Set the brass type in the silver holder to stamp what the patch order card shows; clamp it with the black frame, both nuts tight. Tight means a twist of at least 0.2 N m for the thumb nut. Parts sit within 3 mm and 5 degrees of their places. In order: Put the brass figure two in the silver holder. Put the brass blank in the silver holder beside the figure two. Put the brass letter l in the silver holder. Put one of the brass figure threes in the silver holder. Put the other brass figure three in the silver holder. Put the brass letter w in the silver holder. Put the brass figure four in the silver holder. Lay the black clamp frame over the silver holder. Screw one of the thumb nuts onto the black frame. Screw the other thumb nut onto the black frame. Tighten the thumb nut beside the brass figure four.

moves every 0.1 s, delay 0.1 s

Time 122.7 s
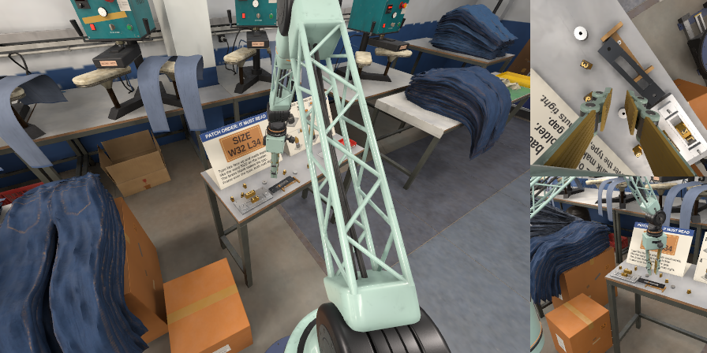C543 R510691469499600498477498403027e518511399

R527501539502521498500
R518501527503514498500
R509504513503507499500
R503505504
R500504500502500499500
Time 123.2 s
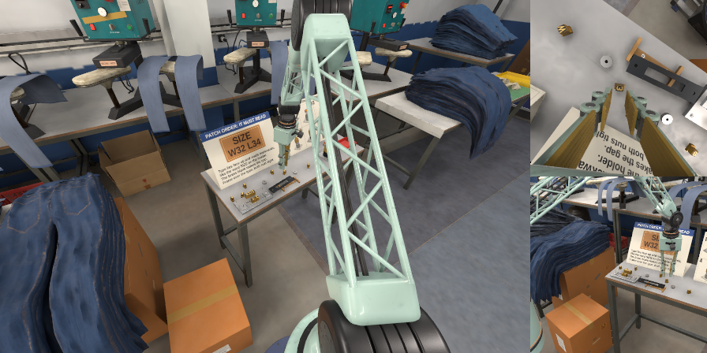C543 R521692484499600499450498413027e527520406

hold
hold
R500507500
R499514500
R499517499
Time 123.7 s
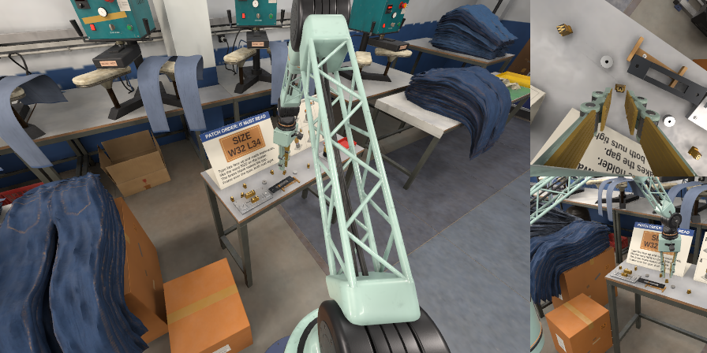C543 R521695484500600500450500413027e526520406

R500513499
R500508500
R500505500
R500503500
hold
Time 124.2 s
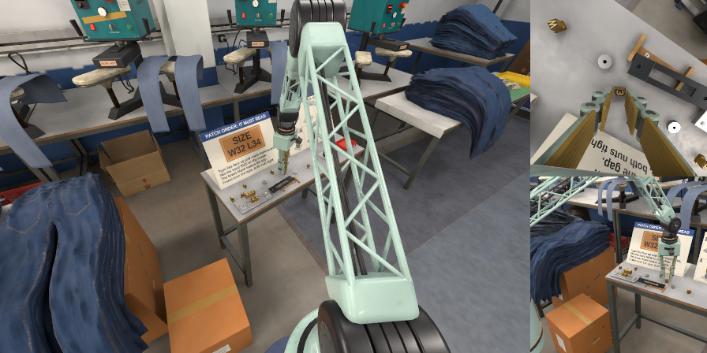C543 R521700483500600500450500413027e526524408

hold
R500500500500500500473
hold
hold
hold
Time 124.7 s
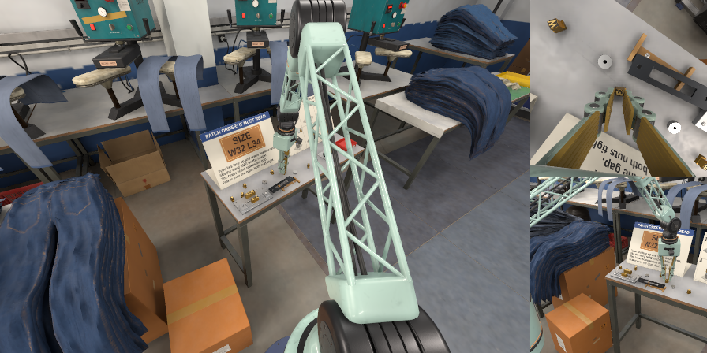C543 R521700483500600500450500413015e526525408

hold
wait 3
R500493500
R500484499
R499474498
R497470496499498500500
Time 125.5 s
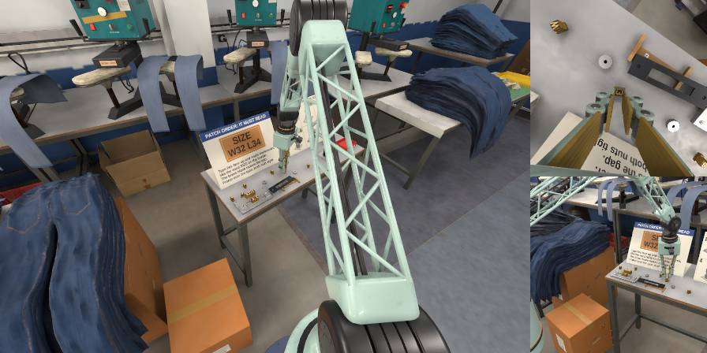C543 R521696483500600501450500413014e526520406

R490479487499492500500
R481491476499486500500
R471500461499479499500
R464499452499474499500
R460499446499472500500
